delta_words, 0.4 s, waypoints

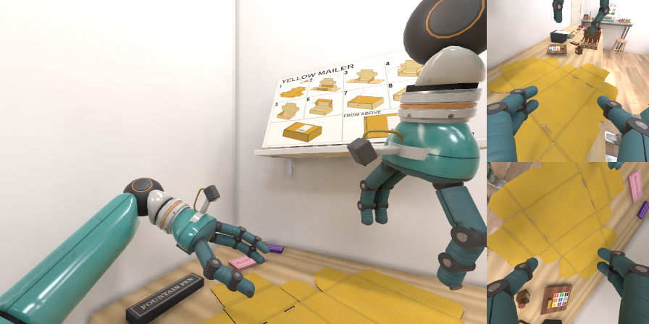R 205 89 255, 4 95 31, -8 -31 95, 90, tips 0 -54 146, 12 52 147, -12 52 147. L 15 160 325, 87 44 -23, -26 1 -97, 90, tips 0 54 146, 12 -53 147, -12 -53 147. Base. Head 31 -2. Camera 1095, 0 -3 100, 100 0 0

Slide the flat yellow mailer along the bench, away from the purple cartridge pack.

R right 17 down 57 away 3 tipaway 14 cw 28 tipleft 12 close 1t500501500i500500500m500500500 L down 1 tipaway 0 open 1t500500500i500500500m500500500 B500500500
